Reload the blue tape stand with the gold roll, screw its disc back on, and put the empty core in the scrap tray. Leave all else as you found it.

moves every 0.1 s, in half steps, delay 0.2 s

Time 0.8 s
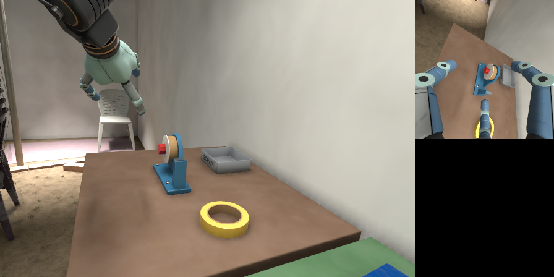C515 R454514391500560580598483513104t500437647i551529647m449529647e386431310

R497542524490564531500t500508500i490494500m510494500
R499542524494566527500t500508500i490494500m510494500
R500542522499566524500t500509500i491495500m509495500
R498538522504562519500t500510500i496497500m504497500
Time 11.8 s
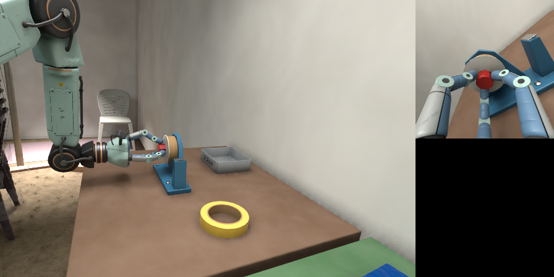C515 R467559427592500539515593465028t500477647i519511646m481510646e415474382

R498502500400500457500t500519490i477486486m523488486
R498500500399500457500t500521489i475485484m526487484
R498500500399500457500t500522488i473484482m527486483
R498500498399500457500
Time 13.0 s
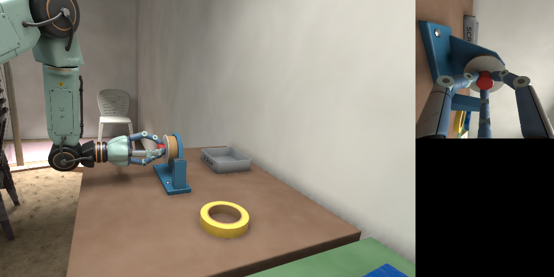C515 R467559427592501539512404474026t500479646i518511646m482510646e415474382

R494498499408500461500
R494498499442500476500
R494500499479500492500
hold
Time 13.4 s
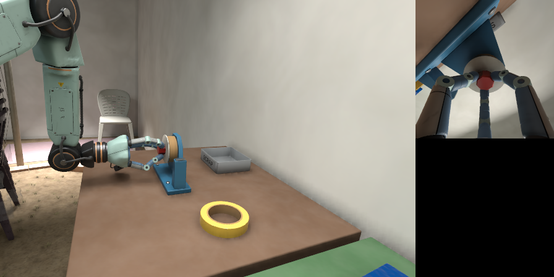C515 R467559427592500539483411541026t500479646i518511646m482510646e415474382

hold
R496498499504500501500t500517492i480487488m521490488
R496498499509500504500t500506498i493495497m508496497
R498500500517500507500t500499500i501501500m499500500
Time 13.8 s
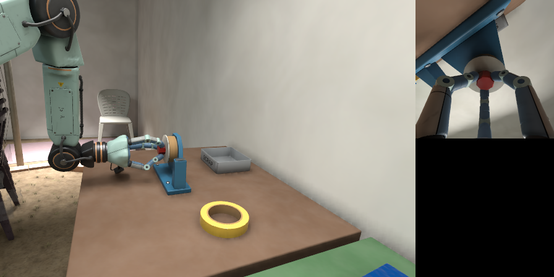C515 R467559427592500539481413545026t500479646i518511646m482510646e415474382

R498500500528500512500t500497500i502502500m497501500
R500500502558500524500t500496500i503503500m496502500
R500500500587500536500
R500500500600500543500t500498500
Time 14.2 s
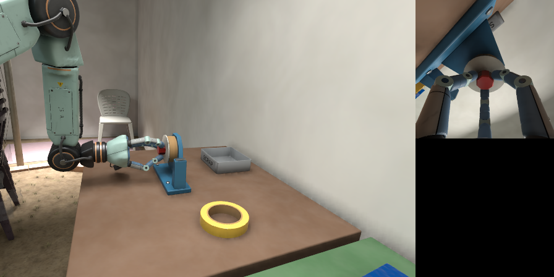C515 R467559427592500539488405528031t500476646i521511646m479512646e415474382

R500500500603500543500i502501500m498501500
R500500500601500543500t500499500i502501500
R500500500601500543500t500498500i502501500m498501500
R500500500600500543500
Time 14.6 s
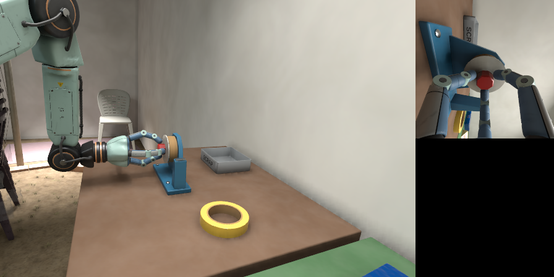C515 R467559427592500539519412456037t500474646i523513646m477513646e415474382

R500500500601500543500
R500500500601500543500
R500500500600500541500
R500500500601502543500
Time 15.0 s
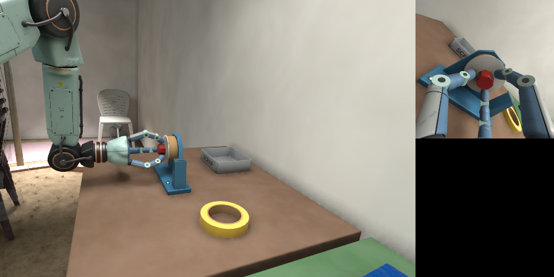C515 R467559427592500539538477411040t500472646i524514647m475514646e415474382

R500500500601502543500
R500500500601500543500
R500500500601500543500
R500500500601500543500
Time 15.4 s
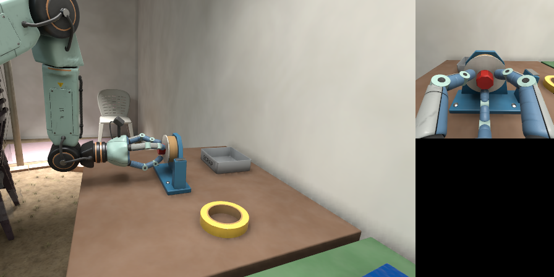C515 R467559427592500539532557424041t500472646i524514647m475514646e415474382

R500500500594500539500
R500500500558500524500
R500500500521502508500
hold
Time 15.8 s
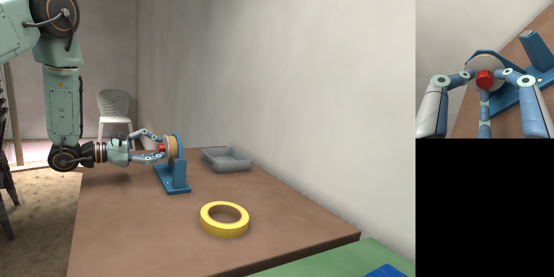C515 R467559427592500539508598481041t500472646i524514647m475514646e415474382

R500500500500500500500
hold
Rt500505500i496497500m505498500
R500500500496500499500t500509500m508496500
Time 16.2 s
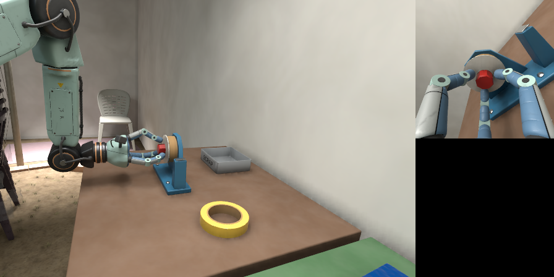C515 R467559427592500539506599486041t500472646i524514647m475514646e415474383

R500500500493500496500t500504500i496497500m504498500
R500500500491500496500t500504500i496498500m504498500
R500500500491500496500t500499500i498499500m499500500
R500500500485500493500t500509497i490494496m510494496
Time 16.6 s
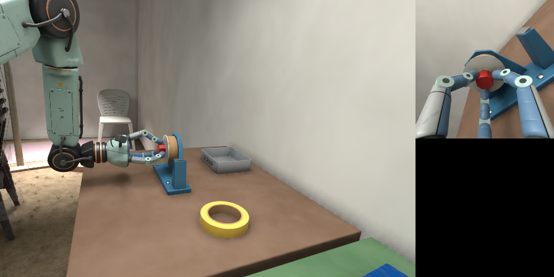C515 R467559427592500539508598482031t500477647i521512647m480512647e415474383

R502500500474500489500t500515494i483490491m518490491
R500500500444500476500t500518492i480488488m521488488
R500500500415500465500i481488489
R500500500402500460500i480487488m522488487
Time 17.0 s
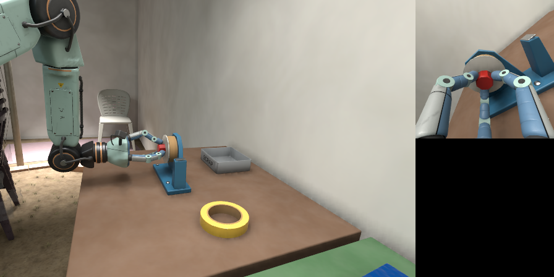C515 R467559427592499539515592465027t500479646i519511646m481510646e415474383

R498500500398500459500t500519490i478486486m524487485
R500500500400500459500t500521489i475485484m527485483
R500502500400500457500t500522488i474485483m527484482
R498502500399500457500
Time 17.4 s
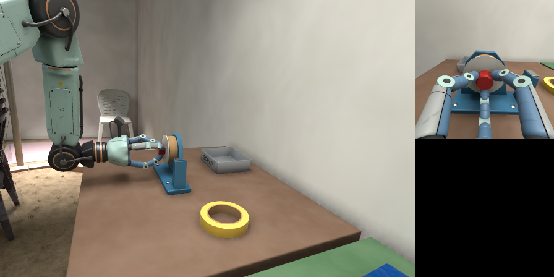C515 R467559427592500539536537414026t500479646i519510646m482511646e415474382

R498500500398500459500
R500500500398500459500
R498500498400500457500
R498500498400500457500
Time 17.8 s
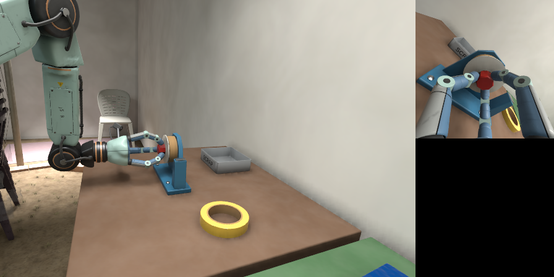C515 R467559427592500539535456417026t500480646i519510646m482511646e415474382

R498500498400500457500
R496500497398500459500
R496500497398500459500
R496500497400500457500
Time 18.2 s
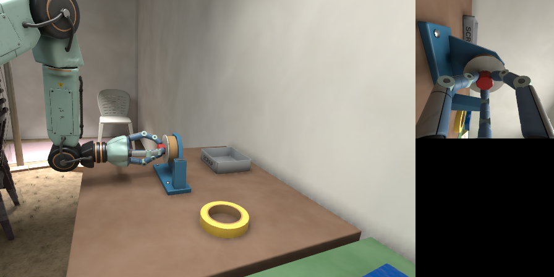C515 R467559427592500539511404473026t500480646i519510646m482511646e415474383

R496500497406500461500
R496500497442500476500
hold
hold
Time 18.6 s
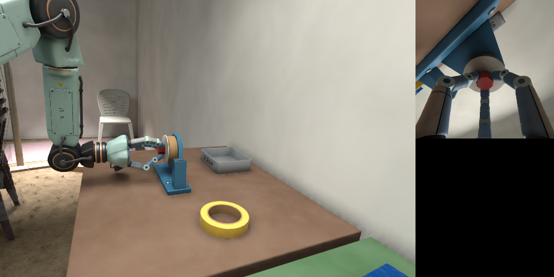C515 R467559427592500538483411541026t500480646i519510646m482511646e415474383

hold
R496498499504500501500t500511495i486492493m515491492
R498498500509500504500t500501500i499500500m501500500
R498500500517500507500t500498500i502501500m498501500
R500500500528500512500t500496500i503502500m496502500
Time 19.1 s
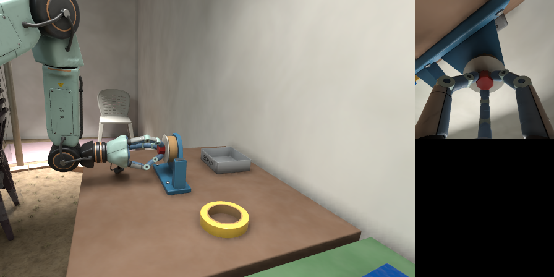C515 R467559427592500538481412544026t500479646i519510646m482511646e415474383

R500500500556500524500t500495500i504503500m495502500
R500500500587500536500t500494500i504503500m495502500
R500500500600500543500t500496500
R502500500601500543500i501501500
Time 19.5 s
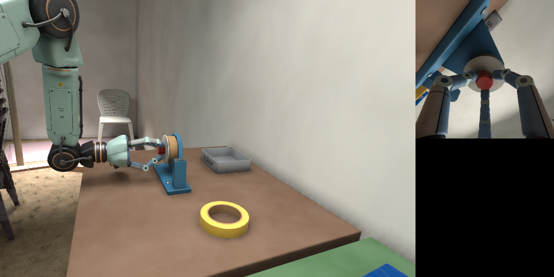C515 R467559427592500538491403521034t500475646i522512646m478513646e415474383

R500500500603500543500
R500500500602500541500
R500500500600500541500
R500500500601500543500
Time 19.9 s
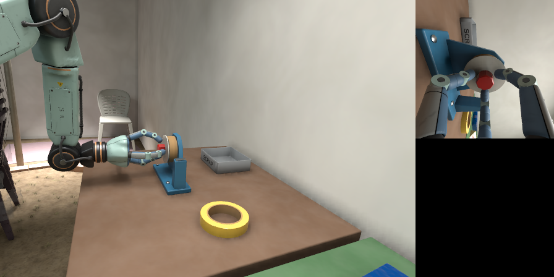C515 R467559427592500539522418447042t500471646i525514646m475515646e415474382

R500500500601500543500
R500500500603500543500
R500500500603500543500
R500500500601500543500
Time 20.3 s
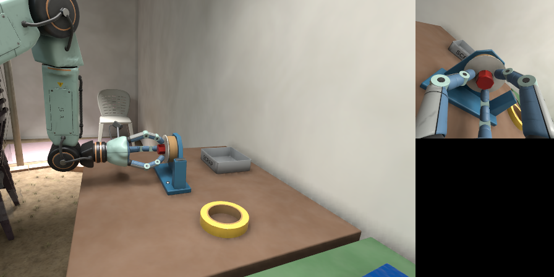C515 R467559427592500539538486409042t500471646i525514646m475515646e415474382

R500500500601500543500
R500500500602500541500
R500500500602502541500
R500500500594500539500
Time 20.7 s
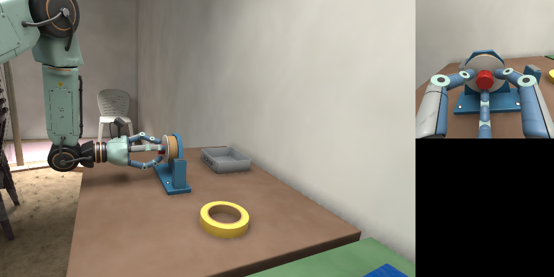C515 R467559427592500539530565430042t500471646i525514646m475515646e415474382

R500500500558500526500
R500500500520500510500
R500500500504500501500
R500500500
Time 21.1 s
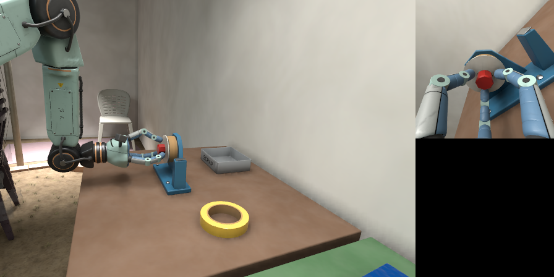C515 R467559427592500539507598484042t500471646i525514646m475515646e415474383

hold
Rt500505500i495497500m505497500
R500500500496500499500t500502499i497499499m503498499
R500500500493500496500t500509497i488493495m512493495
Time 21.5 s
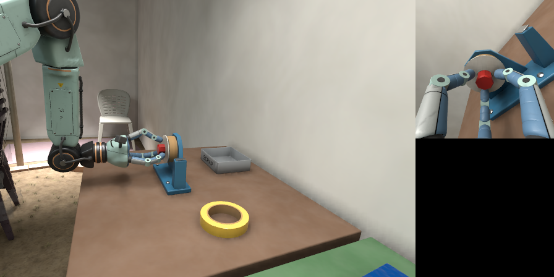C515 R467559427592500539507599485041t500471646i525514646m475515646e415474383

R500500500493500496500t500504500i496498500m504498500
R500500500491500496500t500502501i499499501m497501501
R498500500485500493500t500501500i496497499m505497499
R500500500474500489500t500510495i484490491m517490491
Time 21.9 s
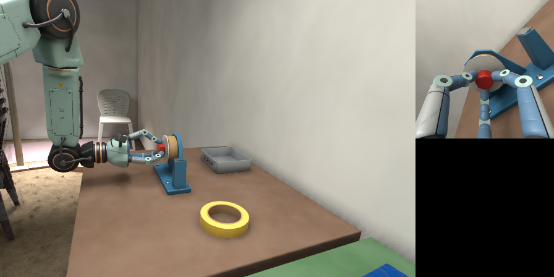C515 R467559427592500539509598480030t500477645i519511645m480512646e415474383

R502500502444500476500t500513493i482489489m519489489
R500498500415500465500i483489490m516491491
R498498500402500460500t500513494i483488490m517490491
R498500502398500459500t500515493i480486488m520489489
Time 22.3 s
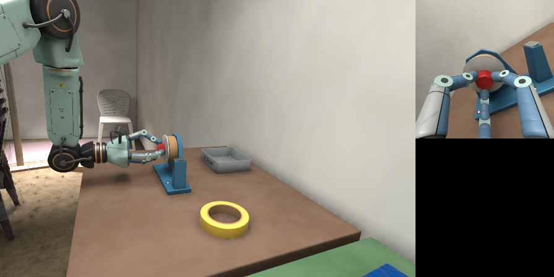C515 R467559427592500539521584450026t500478645i517511645m482510645e415474383

R498500502399500457500t500517492i478485485m522487487
R498500500399500457500t500518491i477484484m523487486
R498500500400500459500
R498500502398500459500
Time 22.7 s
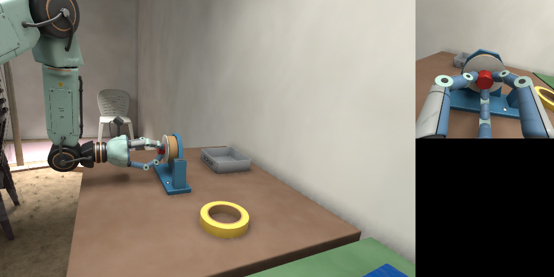C515 R467559427592500538538517409026t500479645i517511645m482511645e415474383

R498500502399498457500
R498500502399498457500
R498500500399500457500
R496502499398500459500i478483484
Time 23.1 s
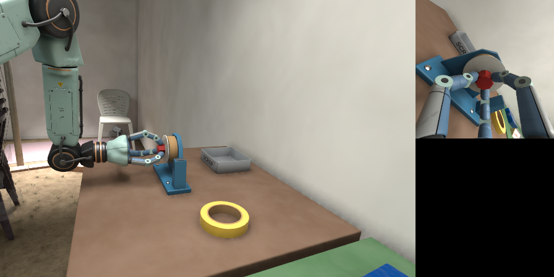C515 R467559427592500539531439427026t500479644i517511644m482511645e415474382

R496502499400500459500
R496502499399500457500
R496502499399500457500
R494502499406500461500
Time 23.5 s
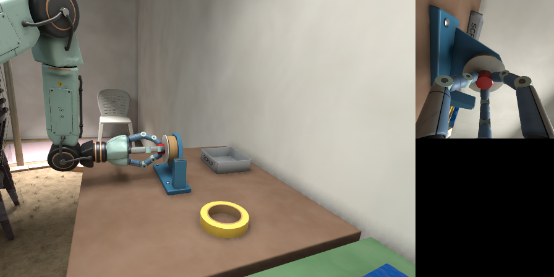C515 R467559427592500539503400491026t500479644i517511645m482511645e415474382

R494502499440500476500
hold
hold
hold
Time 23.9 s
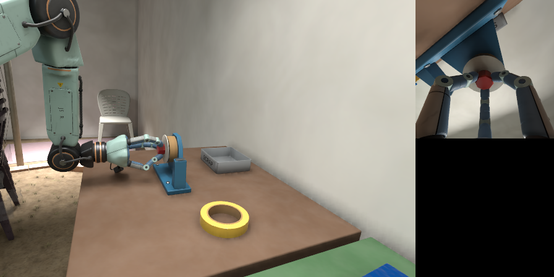C515 R467559427592500539481412544026t500479644i517511645m482511645e415474383

R496502499504500503500t500509496i488490493m512493494
R498502500507500504500t500501500i499500500m501500500
R498502500515500507500t500498500i502501500m498501500
R500502500528500512500t500498500m498501500
R500500500558500524500
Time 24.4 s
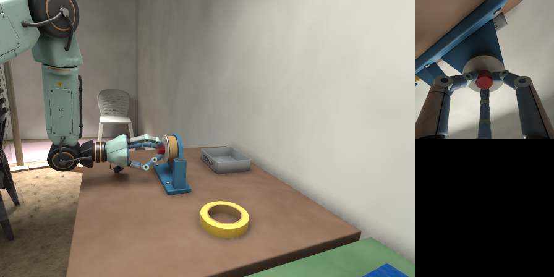C515 R467559427592500539482411543027t500478645i518511645m482511645e415474383

R500500500587500536500
R500500500600500543500
R500500500601500543500
R500500498603500543500i500501500
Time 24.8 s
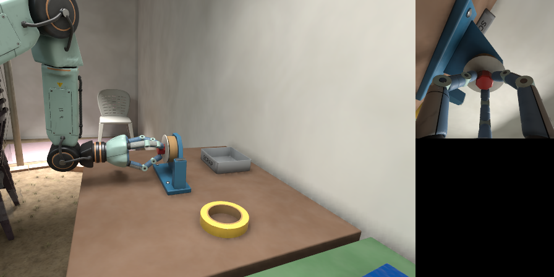C515 R467559427592500539499400502032t500475645i520512645m479513645e415474383

R500502500601500543500
R500500500600500543500
R500500500602500541500
R502500500602500541500
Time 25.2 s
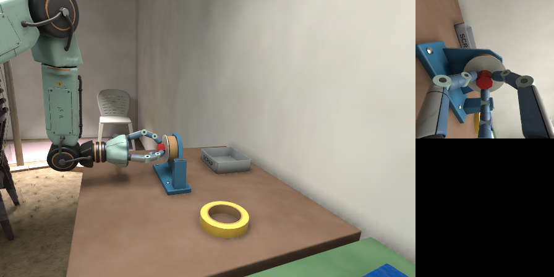C515 R467559427592500539528431433032t500476645i520512645m479513645e415474382

R500500500601500543500
R500500500600500543500i501500500m499500500
R500500500600500543500
R500500500601500543500
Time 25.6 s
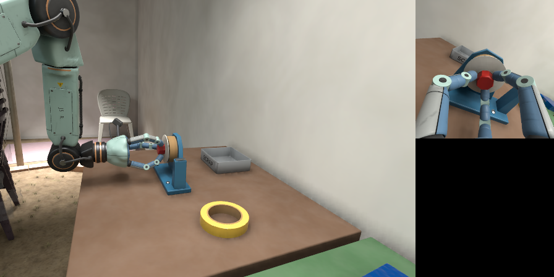C515 R467559427592500539539508408033t500476645i520513645m479513645e415474382

R500500500601500543500
R500500500602500541500t500498501i501501501m499501501
R500500500594502539500i502501501m498501501
R500500500560500526500t500497501
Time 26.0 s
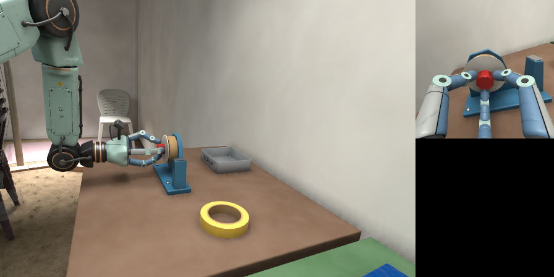C515 R467559427592500539524579444034t500476645i521513645m478513645e415474382

R500500500i502501501m498501501
Rt500498501
Ri502500501
Rt500504500i497497500m504497500
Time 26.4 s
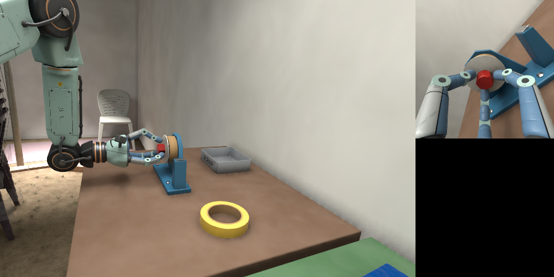C515 R467559427592500539506599485038t500473646i523514646m477514646e415474382

R500500500496500497500t500505500i496497500
R500500500495500497500t500505500m505497500
R500500500493500496500t500504500i496498500m505497500
R500500500491500496500t500501500i499500500m501500500
R500500500485500493500t500507497i491495496m509495495
